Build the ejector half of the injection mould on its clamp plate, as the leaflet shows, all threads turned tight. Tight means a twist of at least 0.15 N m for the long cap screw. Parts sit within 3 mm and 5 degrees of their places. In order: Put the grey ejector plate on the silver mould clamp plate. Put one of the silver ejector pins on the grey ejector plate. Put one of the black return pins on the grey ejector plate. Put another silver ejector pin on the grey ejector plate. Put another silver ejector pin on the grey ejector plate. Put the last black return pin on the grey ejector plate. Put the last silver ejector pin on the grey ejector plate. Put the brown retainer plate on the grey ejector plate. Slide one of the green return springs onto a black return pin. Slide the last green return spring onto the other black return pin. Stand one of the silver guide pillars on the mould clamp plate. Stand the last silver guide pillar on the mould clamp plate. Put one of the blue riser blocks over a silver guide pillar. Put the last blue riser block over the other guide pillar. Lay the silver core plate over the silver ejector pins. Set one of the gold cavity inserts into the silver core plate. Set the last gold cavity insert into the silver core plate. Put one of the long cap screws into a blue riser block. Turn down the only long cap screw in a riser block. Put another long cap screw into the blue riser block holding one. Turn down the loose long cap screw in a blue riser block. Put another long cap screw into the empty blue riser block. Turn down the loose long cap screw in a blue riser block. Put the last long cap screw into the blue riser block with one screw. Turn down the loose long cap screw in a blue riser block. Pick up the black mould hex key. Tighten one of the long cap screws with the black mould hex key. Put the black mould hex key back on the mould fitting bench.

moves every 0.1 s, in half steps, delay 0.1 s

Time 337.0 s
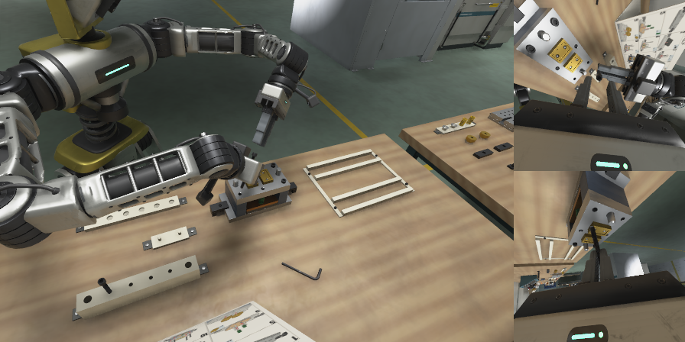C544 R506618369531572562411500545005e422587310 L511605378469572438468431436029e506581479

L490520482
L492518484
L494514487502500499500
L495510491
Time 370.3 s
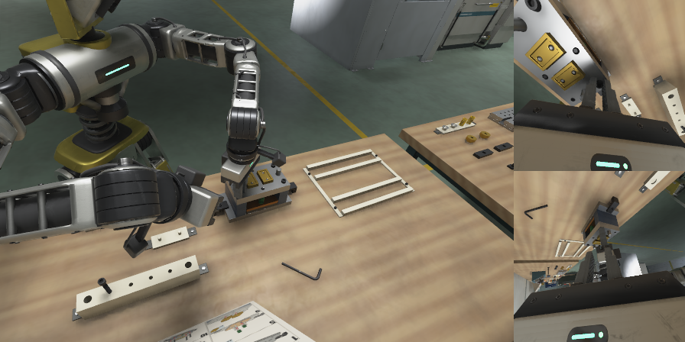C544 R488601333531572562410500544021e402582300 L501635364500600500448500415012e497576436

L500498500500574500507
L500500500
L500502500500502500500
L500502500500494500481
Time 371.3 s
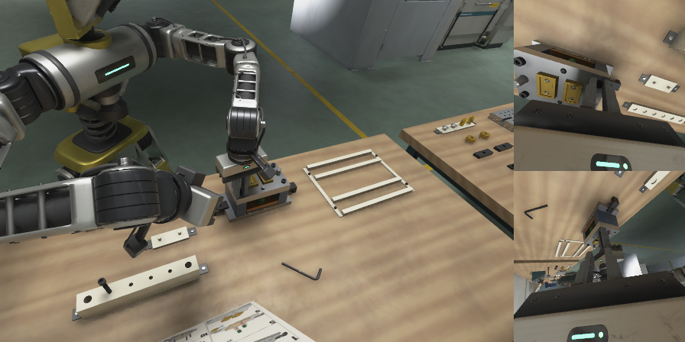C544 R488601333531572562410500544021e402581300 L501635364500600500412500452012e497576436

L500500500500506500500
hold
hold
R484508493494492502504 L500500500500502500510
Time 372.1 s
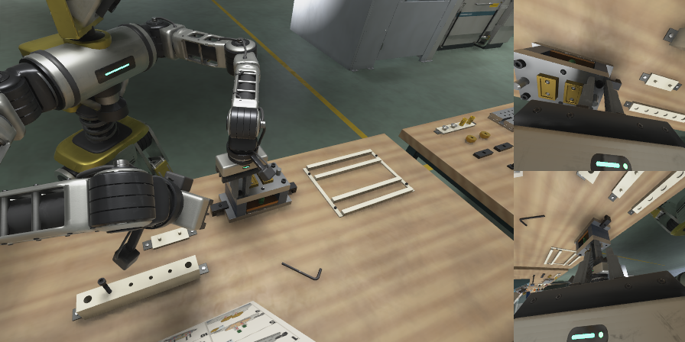C544 R479605329517580557404501528025e401581300 L501635364500600500411500455019e497577436

R395548444457436504500e457490491 L500498500
R391550439453430500500 L500484503
R394548437452430495500 L499468508500498500500
R401546439454432488500 L502456527500492500500
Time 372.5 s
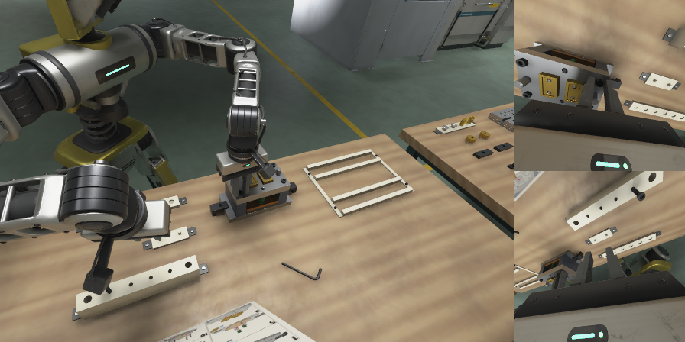C544 R457616317495595531402501481025e392580298 L501633364500600500411500455019e497576436

R409546442459436484500 L506456552500488500500e520468553
R429548457470450486500 L510468582500480500500e529472582
R453548471480466488500 L512482604500474500500e531484604
R476542483489480493500 L515492617501472502500e525492616
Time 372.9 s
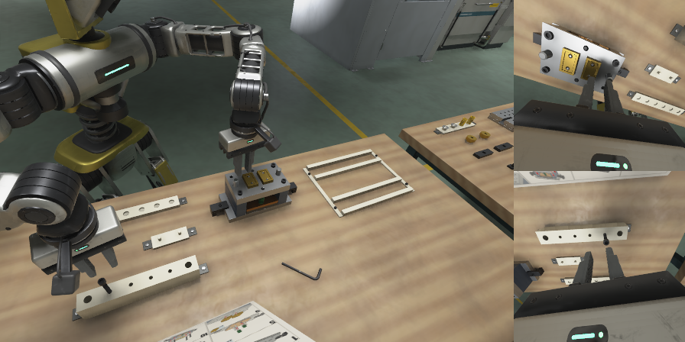C544 R440626307498600503418500443025e372581298 L503625378500600500417500445019e501570447

R489530493 L513494621501470502500e516496618
R497516500 L513498624501470502500e506498621
R500506500500500500500 L513498624500470500500
L513498624500470500500
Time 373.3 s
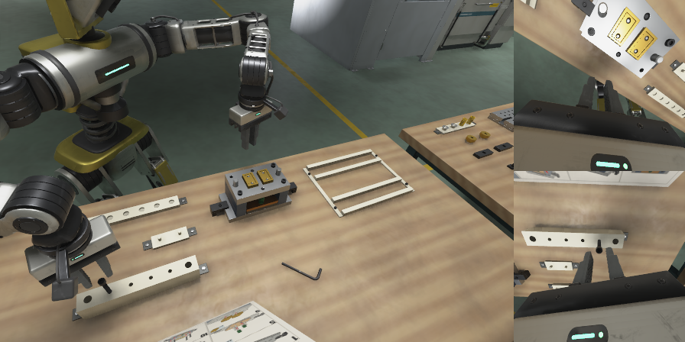C544 R438631305500600500422500438025e366582299 L506624403500600499430500428019e505569472

L512496622501468502500
L512496619501470502500
L513498614503472500500e460506603
L513498598503476500500e460506584
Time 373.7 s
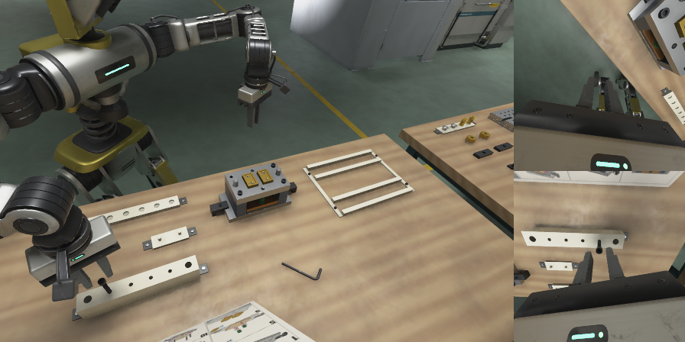C544 R438631305500600500422500438025e366582299 L509623432500600499450500413019e498571503

L509498578501480502500e463506566
L506500555501486502500
L503500536500492500500
L502500519502496499500
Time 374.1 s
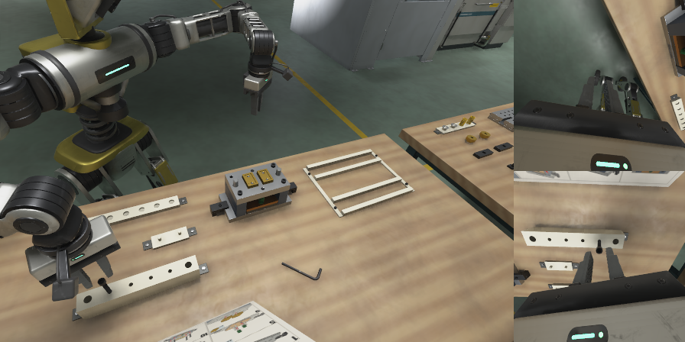C544 R438631305500600500422500438025e366582299 L510623444500600500460499409019e493573513

hold
hold
hold
R500512500
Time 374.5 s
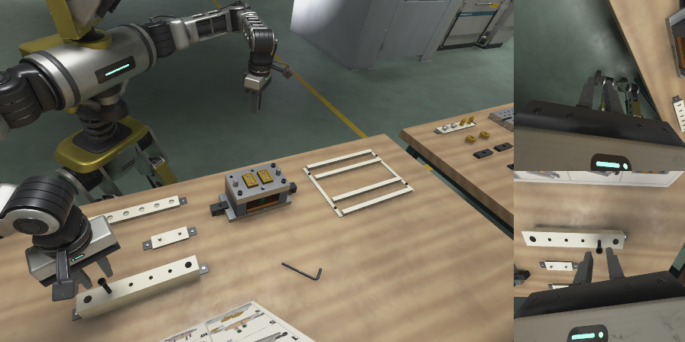C544 R438631305500600500422500438025e366582299 L511623445500600500461500408019e492573515

R500524500
R500530500
R500524500
R500514500
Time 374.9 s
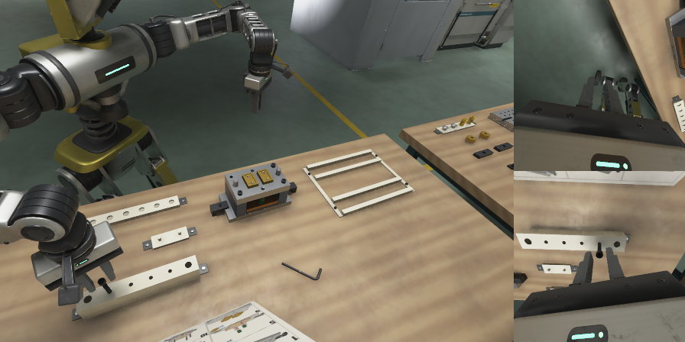C544 R438636305500600500422500438025e366583299 L511623445500600500461500408019e492573514

R500504500500500500475
hold
hold
hold
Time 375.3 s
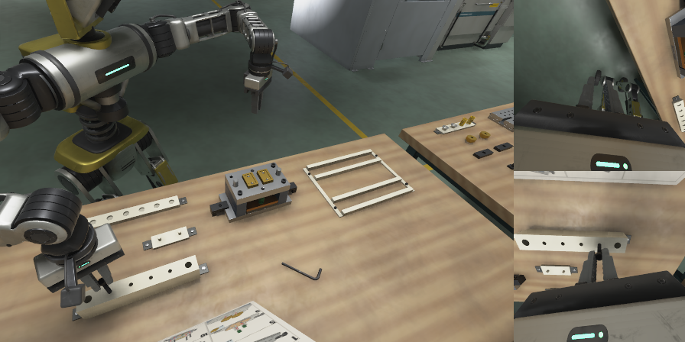C544 R438637305500600500422500438012e366583299 L511623445500600500461500408019e492573514

R500498500
R500484500
R500466500
R500446500
R501432502
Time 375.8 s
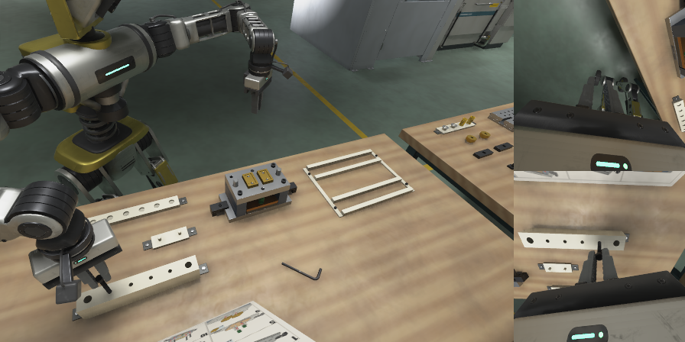C544 R438632305500600500422500438012e366582299 L511623445500600500461500408019e492573514

R508428509500496500500
R515434521500488500500
R533446543500478500500
R549460563500468500500e570484494
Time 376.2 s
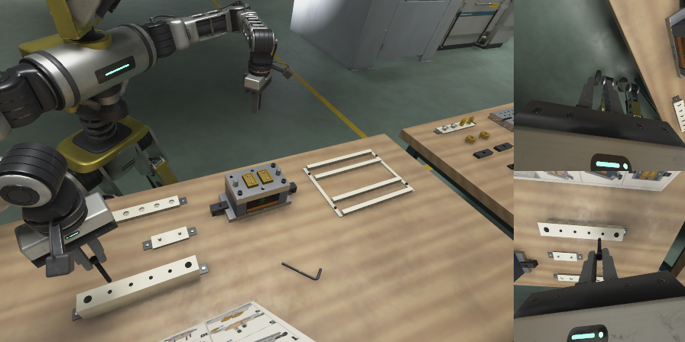C544 R442616310501600500427500431012e373580298 L510623445500600500461500408019e492573514

R561474582498460501500e591484498
R567484592500454500500e602484505 L500500500
R570486595500452500500
R572486594502454499500
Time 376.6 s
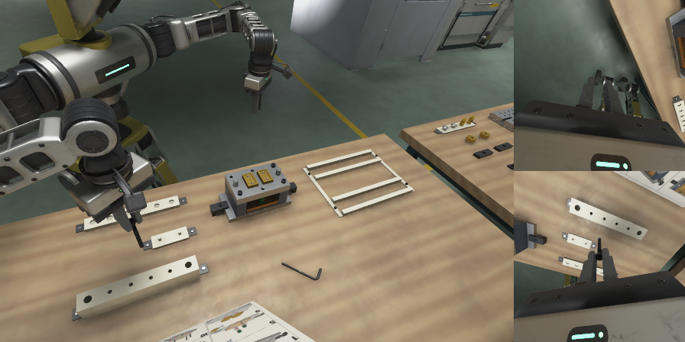C544 R456612328500600499453499412012e393576298 L511623445500600500461500408019e492573514

R572488594502454499500e601472529
R572488594500452500500e600470537
R570486595500452500500e600474547
R570486595502452499500e590466553
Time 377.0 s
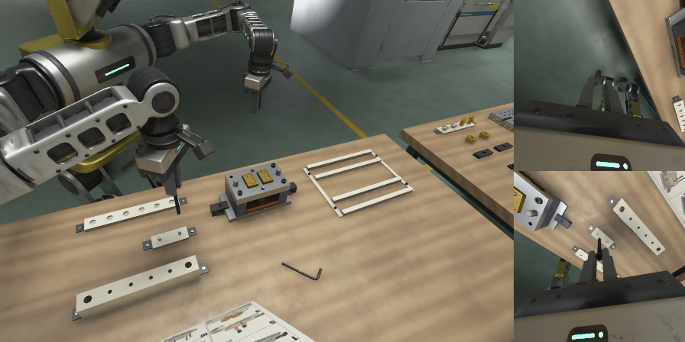C544 R471609348499600499486499401012e415571306 L511623445500600500461500408019e492573514

R570486592502454499500e587466563
R570486592502454499500e585478570
R568492589502456499500e577486572
R563498583499458498500e567492572
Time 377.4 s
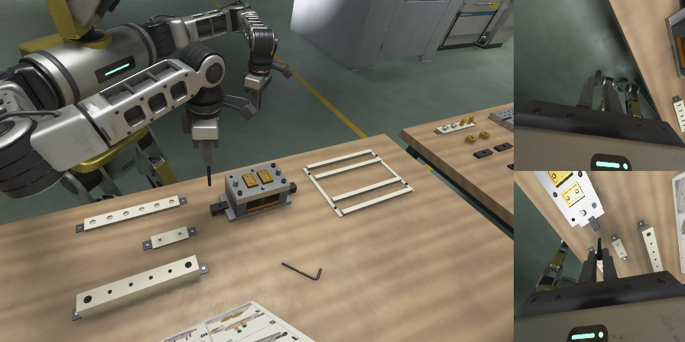C544 R484607366499600500516500401012e430567317 L511623445500600500461500408019e492573514

R552512566499466498500
R536524548500476497500
R520530525502486499500
R509526511
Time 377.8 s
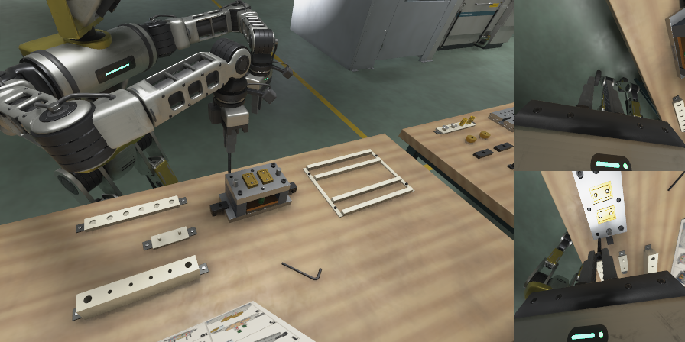C544 R494610378500600500538500407012e441567330 L511623445500600500461500408019e492573514

R504516502
hold
hold
hold
hold
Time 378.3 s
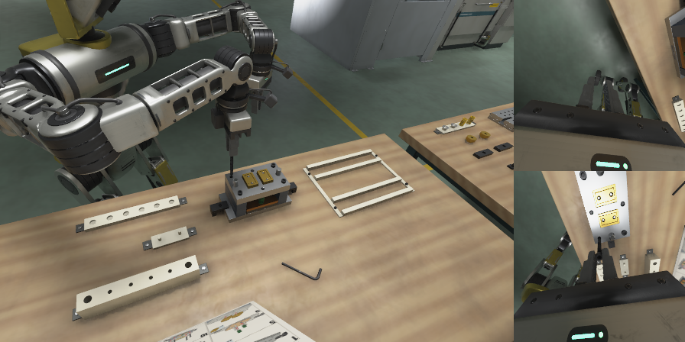C544 R495613379500600500539500408012e442569330 L511623445500600500461500408019e492573514

R500504500
R500508500
R499510498
R499510498
R500510500
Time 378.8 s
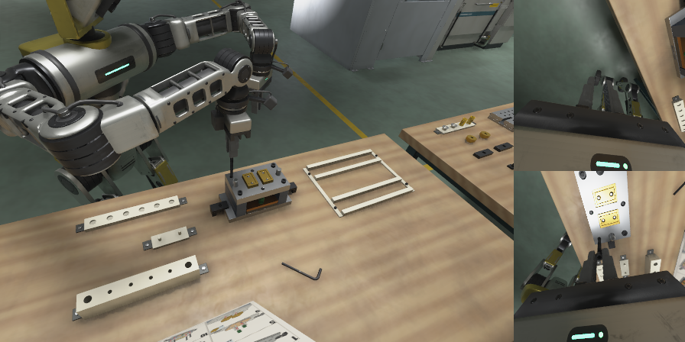C544 R495614379500600500539500408012e442569330 L511623445500600500461500408019e492573514

R500508500
hold
hold
R500500500
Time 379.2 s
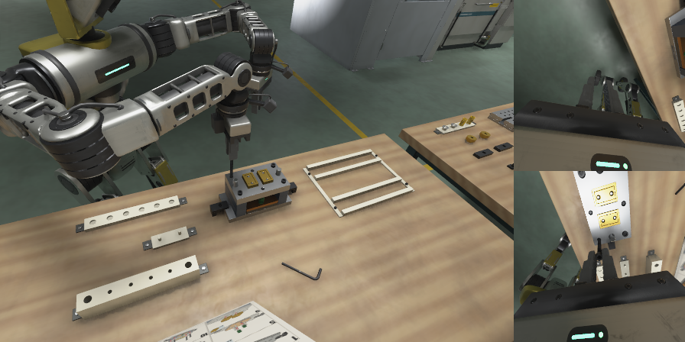C544 R495616379500600500539500408012e442570330 L511623445500600500461500408019e492573514

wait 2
R500510500
R500524500
R500538500
R501546502
R501552502
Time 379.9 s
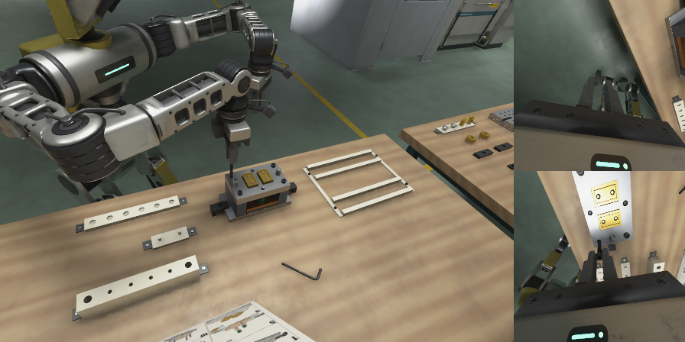C544 R495622379500600500539500408012e443574329 L511623445500600500461500408019e492573514

R500554500
R500544500
R500534500
R500524503
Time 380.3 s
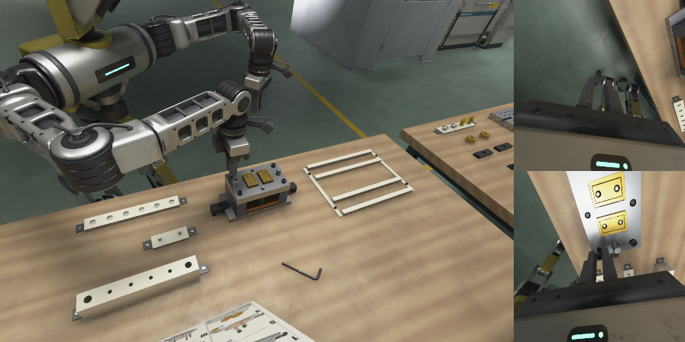C544 R495632379500600500539500408012e443579329 L511623445500600500461500408019e492573514

R498516501
R500508500
hold
hold
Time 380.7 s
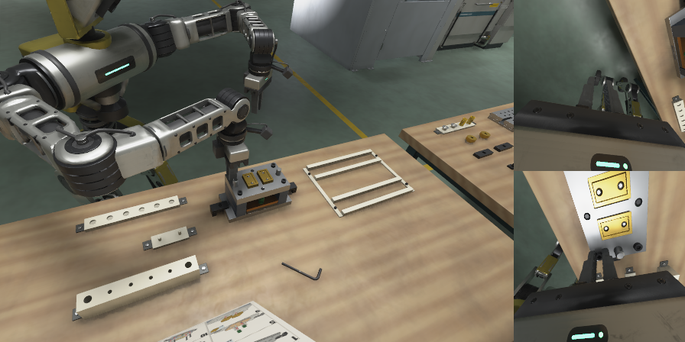C544 R495635379500600500539500408012e443580329 L510623445500600500461500408019e492573514

R502500499500550500500
R502500499500600500500
R502500499500620500500
R502500499500622500500
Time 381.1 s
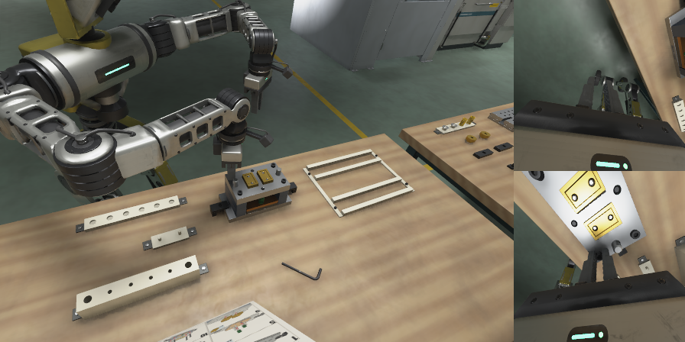C544 R495635379500600500494500400012e443580329 L510623445500600500461500408019e492573514

R502500499500624500500
R502500499500624500500
R502500499500624500500
R502500499500622500500
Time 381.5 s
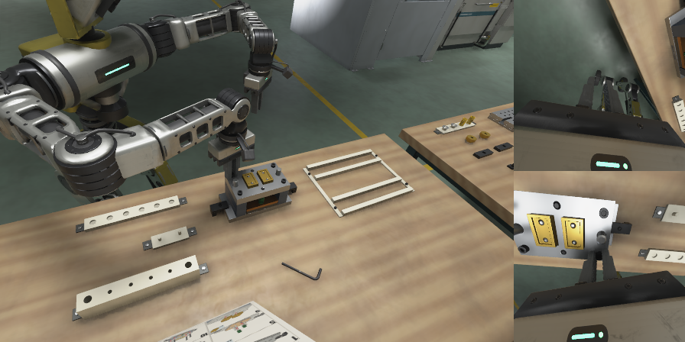C544 R495635379500600500412500452012e443580329 L511623445500600500461500408019e492573514

R502500499500622500500
R502500499500624500500
R502500499500624500500e501492502
R502500499500622500500
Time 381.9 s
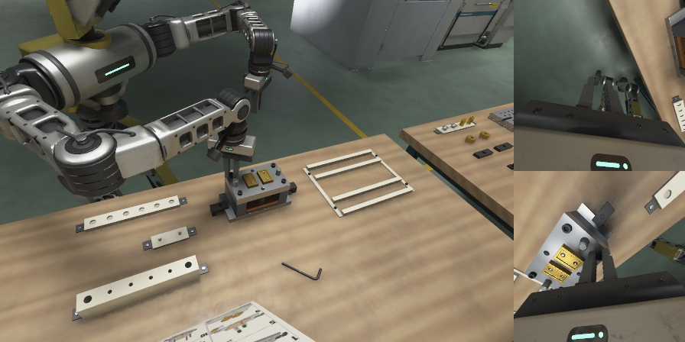C544 R495635379500600500404500528012e443580329 L510623445500600500461500408019e492573514

R502500499500622500500
R502500499500624500500
R502500499500624500500
R502500499500622500500
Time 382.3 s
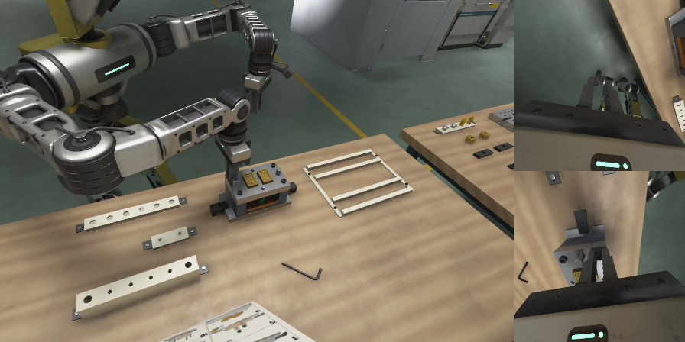C544 R495635379500600500473500596012e443579329 L510623445500600500461500408019e492573514

R502500499500622500500
R502500499500622500500
R502500499500624500500
R502500499500624500500
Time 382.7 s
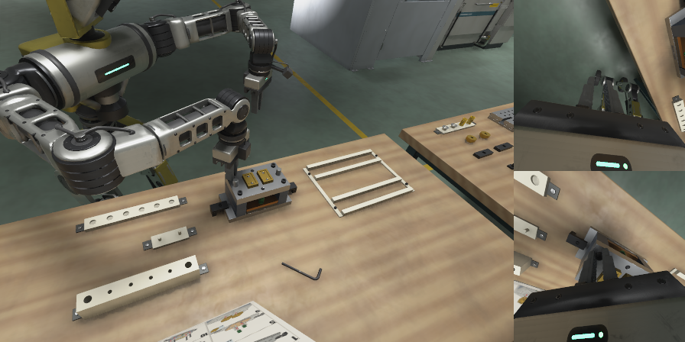C544 R495635379500600500549500587012e443579329 L510623445500600500461500408019e492573514

R502500499500622500500
R502498499500622500500e501492502
R502498499500622500500
R502500499500614500510
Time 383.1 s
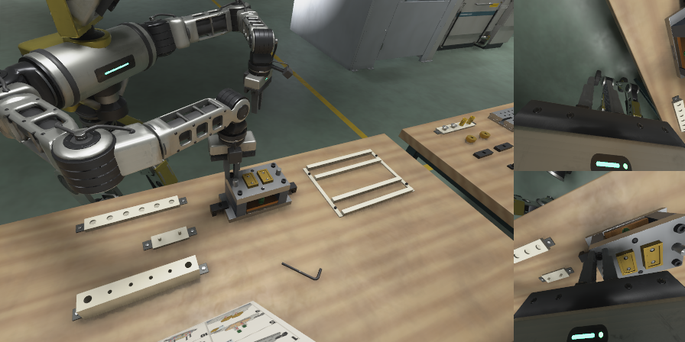C544 R495635379500600500600500505012e443578329 L511623445500600500461500408019e492572514

R502498499500574500507
R502498499500520500500
R498500501500454500500
R498500501500404500500
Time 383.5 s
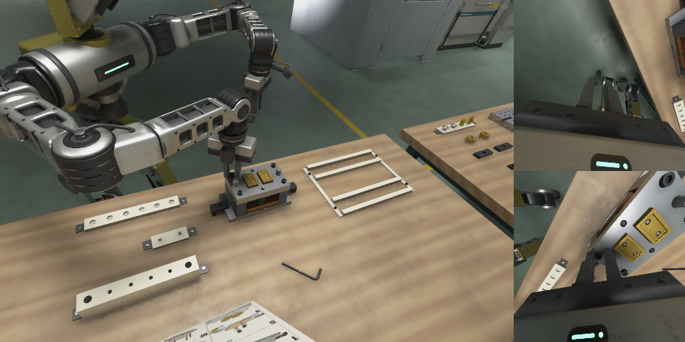C544 R495635379500600500599500487019e443578329 L511623445500600500461500408019e492572514

R500500500500382500500
R500500500500378500500
R500500500500378500500
R500500500500378500500
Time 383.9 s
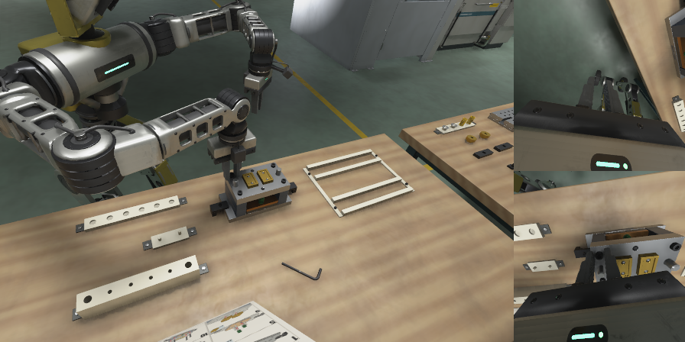C544 R495635379500600500581500559019e443578329 L511623445500600500461500408019e492572514

R500500500500378500500
R500500500500376500500
R500500500500376500500
R500500500500378500500
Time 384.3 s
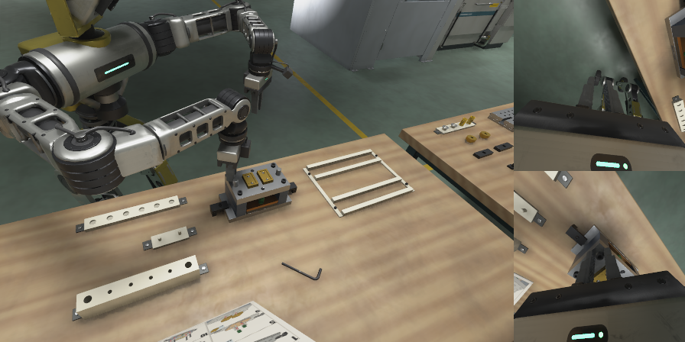C544 R495635379500600500504500600019e443579329 L511623445500600500461500408019e492572514

R500500500500378500500
R500500500500378500500
R500500500500378500500
R500500500500376500500
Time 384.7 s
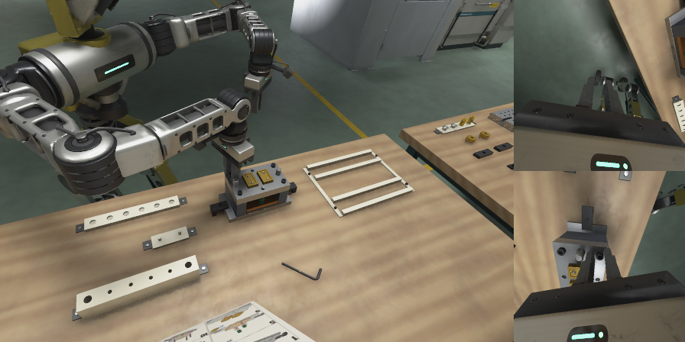C544 R495635379500600500418500557019e443579329 L511623445500600500461500408019e492572514

R500500500500376500500
R500500500500378500500
R500500500500378500500
R500500500500378500500
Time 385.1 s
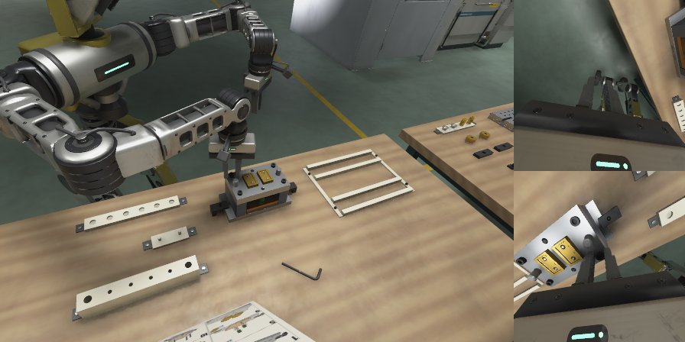C544 R495635379500600500402500481019e443579329 L511623445500600500461500408019e492572514

R500500500500378500500
R500500500500378500500
R500500500500376500500
R500502500500376500500
